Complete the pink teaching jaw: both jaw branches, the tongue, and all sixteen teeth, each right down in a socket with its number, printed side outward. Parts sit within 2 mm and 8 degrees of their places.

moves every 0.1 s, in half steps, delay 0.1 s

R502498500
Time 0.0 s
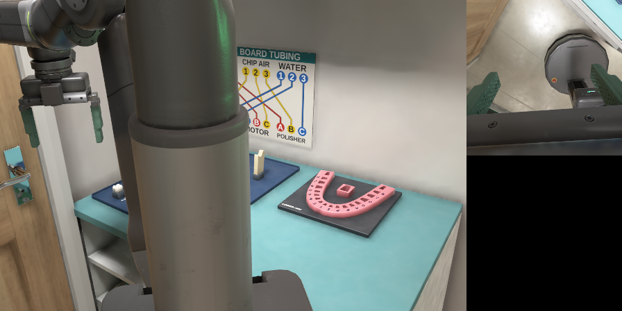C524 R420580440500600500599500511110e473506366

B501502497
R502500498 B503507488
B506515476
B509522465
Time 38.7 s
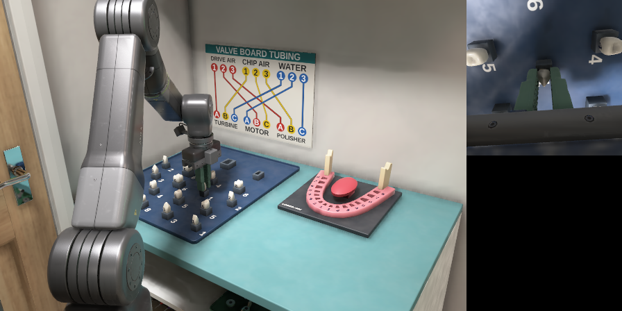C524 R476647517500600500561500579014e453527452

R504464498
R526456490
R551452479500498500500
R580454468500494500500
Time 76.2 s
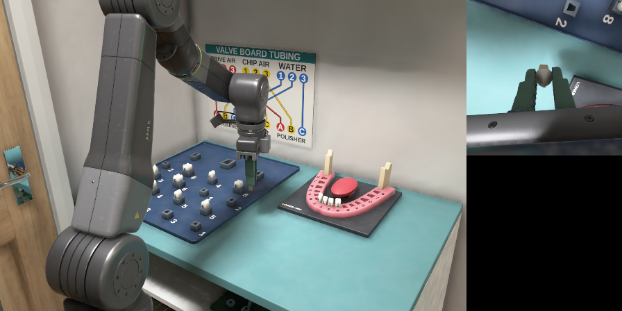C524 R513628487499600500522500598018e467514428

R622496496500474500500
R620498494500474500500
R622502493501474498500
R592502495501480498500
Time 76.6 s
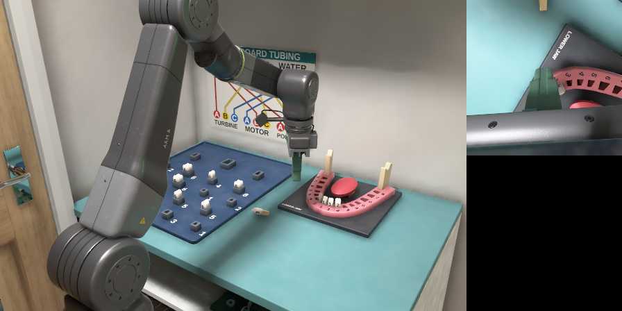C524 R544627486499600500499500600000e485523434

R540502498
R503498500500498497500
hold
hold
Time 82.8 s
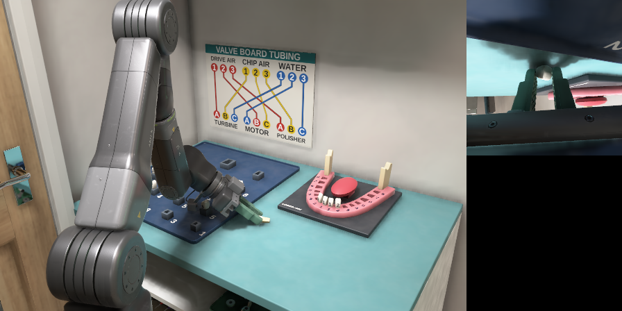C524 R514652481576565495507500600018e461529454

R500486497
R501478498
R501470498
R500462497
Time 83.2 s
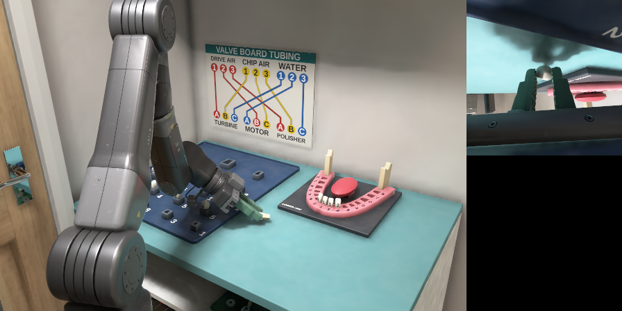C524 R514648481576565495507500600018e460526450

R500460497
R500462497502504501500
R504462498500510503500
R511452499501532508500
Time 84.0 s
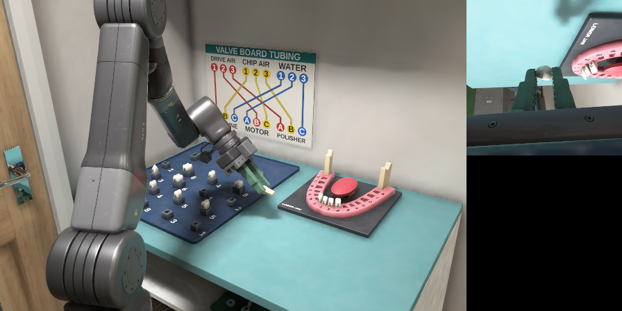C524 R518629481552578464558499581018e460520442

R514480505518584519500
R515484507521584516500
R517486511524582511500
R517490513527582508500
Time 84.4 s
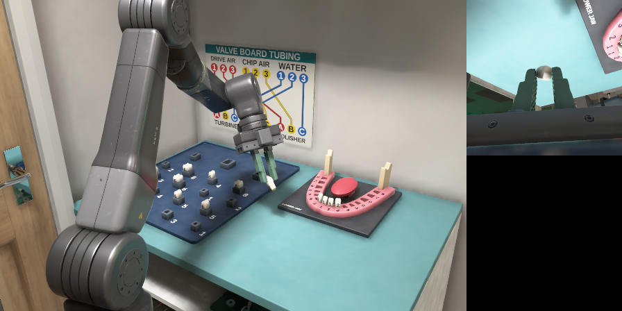C524 R521626483519588456593499538018e467523444

R519492515528582504500
R521492516528582499500
R522494517526582495500
R524494518525582491500
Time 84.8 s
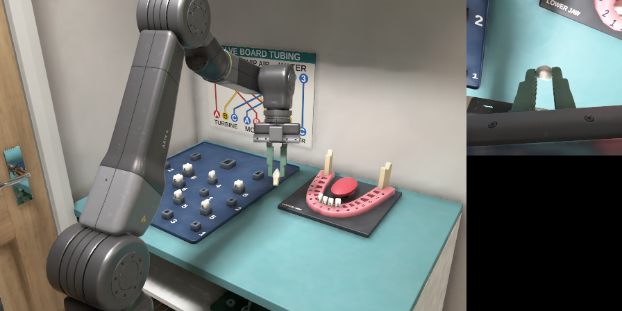C524 R526624488492596475594499467018e477524441

R525496520525580487500
R527498518522580482500
R529500515519582479500
R532500514516582477500
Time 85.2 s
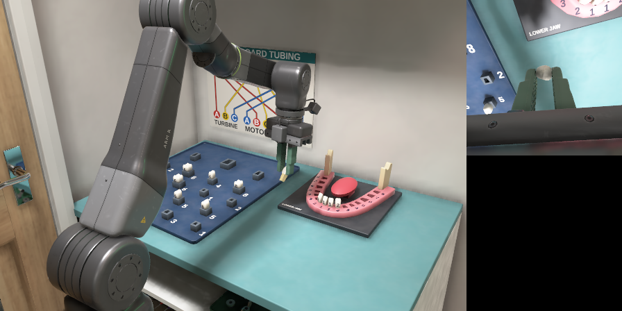C524 R531624491494600494563499422018e478522437

R533500513512582474500
R533502513508582473500
R533502510504582472500
R532504507499582472500
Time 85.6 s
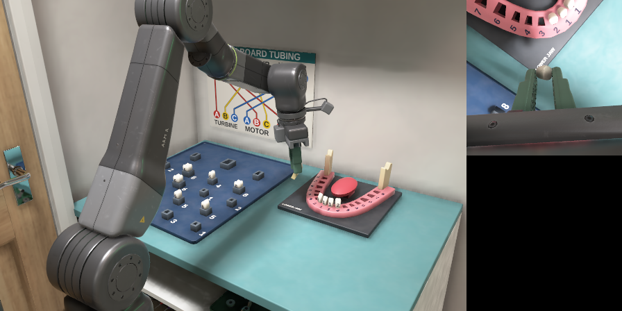C524 R540625495515599499496499400018e477521437

R532506504494582472500
R530508503490582474500
R529512502487584475500
R527514501483584477500
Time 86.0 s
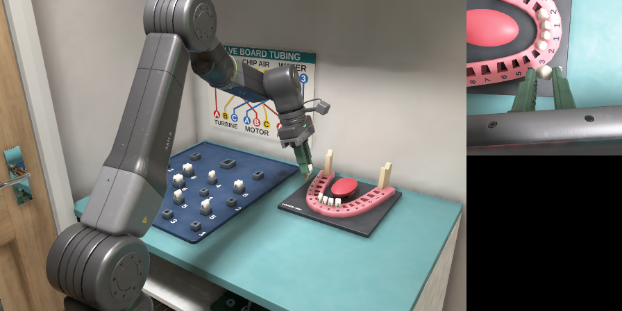C524 R546626496526595481444499417018e478526443

R523518500480582480500
R520524500480574487500
R516530499482566491500
R510532497486546495500
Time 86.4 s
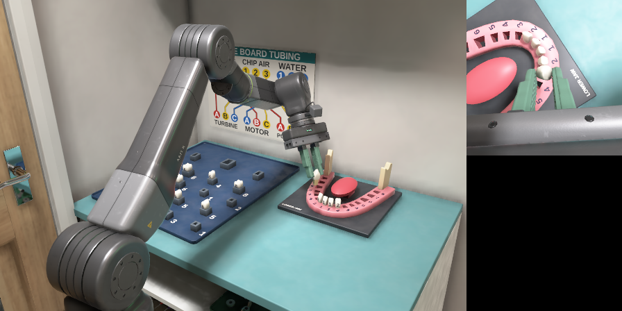C524 R552632497515585450405500470018e488546460

R504528498492524497500
R500514497
R500504497
hold
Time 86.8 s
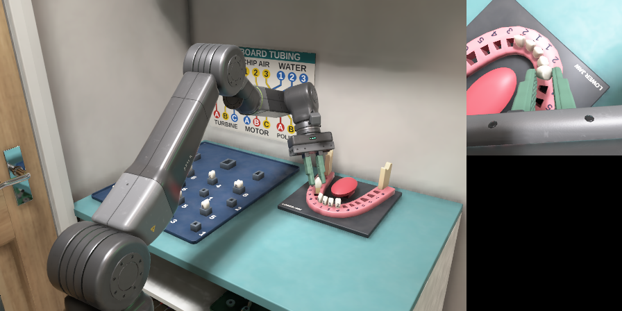C524 R552636496511583446402500480018e491552463

hold
R498502499500490500500
R498504499500484500500
R498506499500488500500
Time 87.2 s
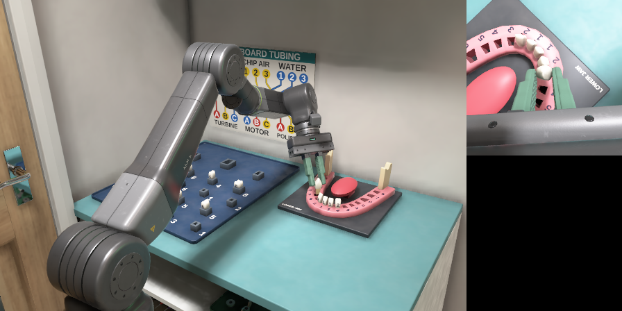C524 R552637496514583446403500475018e490551463

R500510497
R498512499
R498510499
R498508499
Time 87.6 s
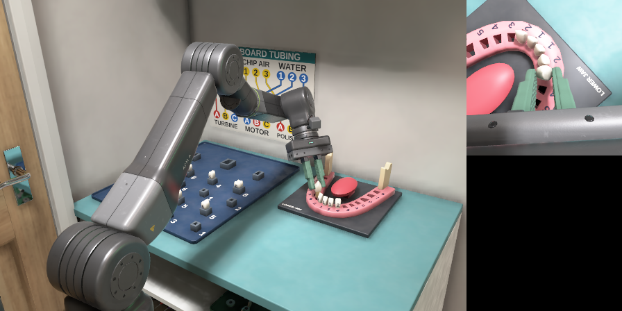C524 R552639496515583447404500472018e490551464

R500506497
R500506497
R498504499
R498502499
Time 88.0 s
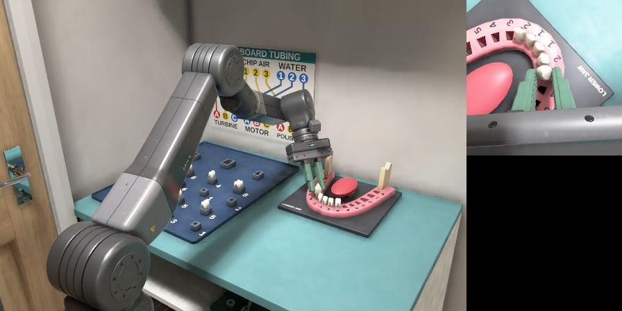C524 R552641496515583447404500472018e490552464

hold
hold
R500504497
R500508497
R500510497
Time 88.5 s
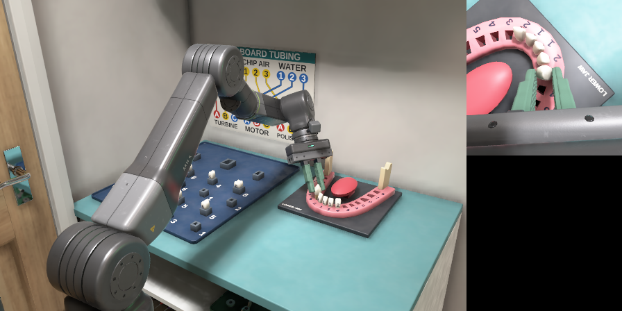C524 R552642496515583447404500472018e490553464

R498510499
R498508499
R498506499
hold
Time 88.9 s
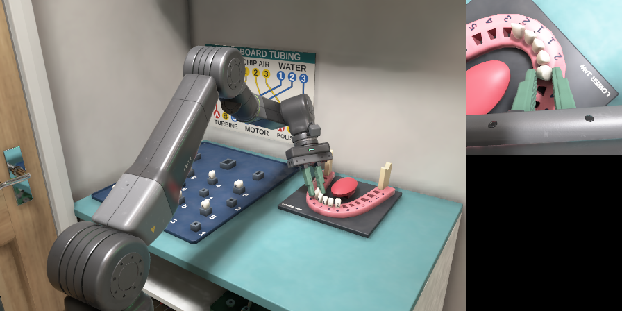C524 R552644496515583447404500472018e490554465

R498500499
hold
hold
R498498499500500500510
R498498499500500500508
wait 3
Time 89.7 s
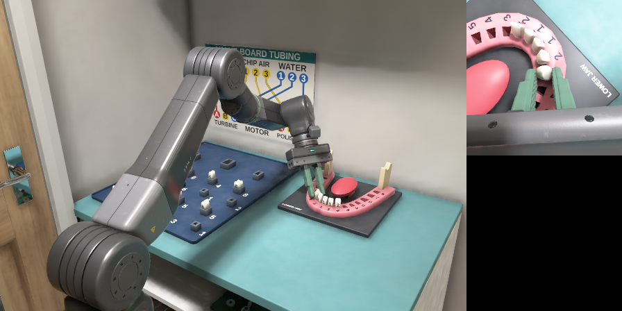C524 R552645496516583447404500472022e490554465

hold
R500494497
R500484497
R498470499
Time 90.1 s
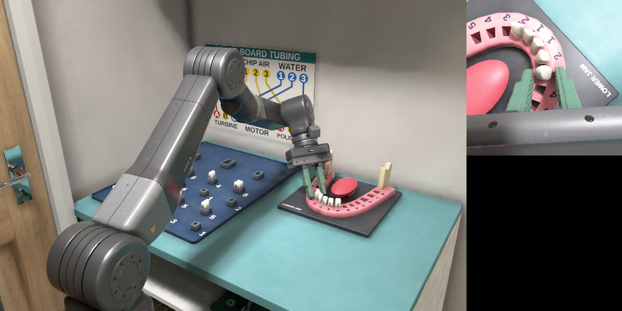C524 R552644496515583447404500472026e490553465

R498456499
R486450505503498500500
R462454516506494502500
R432464529509490505510
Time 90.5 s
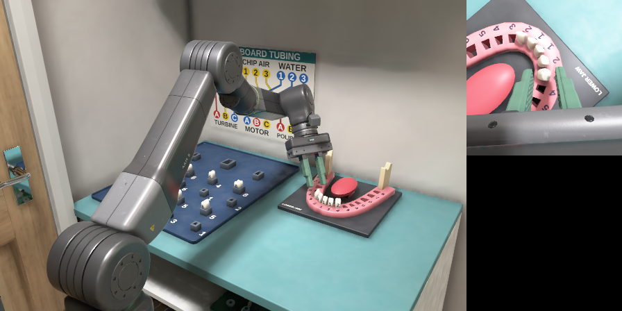C524 R551636497516584448404500471026e488549463

R408472540512486504500
R395480545514484505500
R391488547515484507500
R391494547515484507500
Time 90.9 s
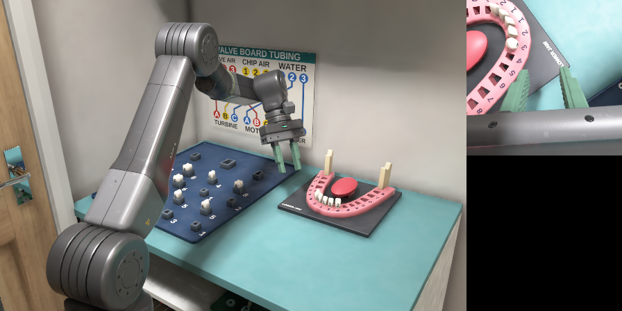C524 R530629507518589458408500460036e473538460

R391496547515482507500
R391496547515482509500
R389498548514484511500
R389500548513484510500
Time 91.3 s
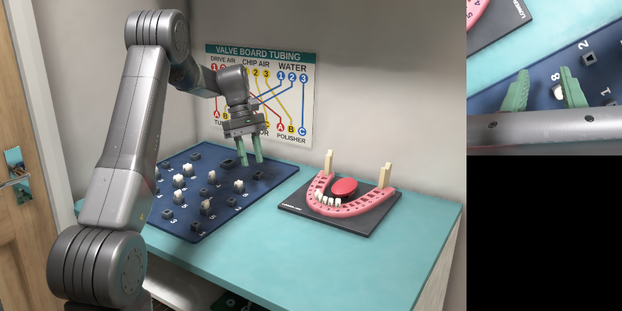C524 R508629516518594470414500449036e463534459

R391502547514484508500
R391504547514484511500
R391504547513482513500
R391506547513482513500
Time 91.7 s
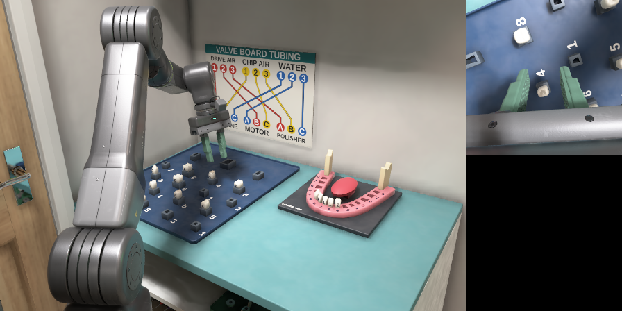C524 R483630528514597481421500439036e452532459

R389510546514484511500
R389512546513484513500
R390514544511482511500
R399520543511484511500
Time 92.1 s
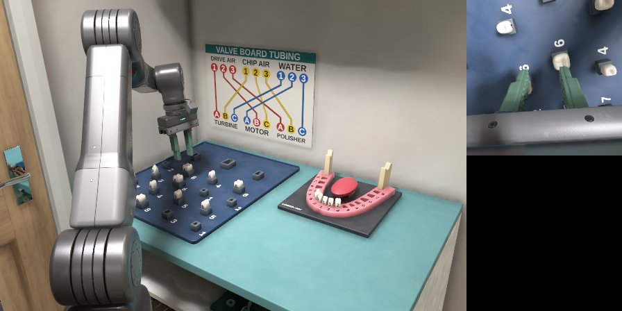C524 R455632540507600493431500428036e439535461

R411526537509486512500
R435526525505490509500
R462524513505494506500
R485516506
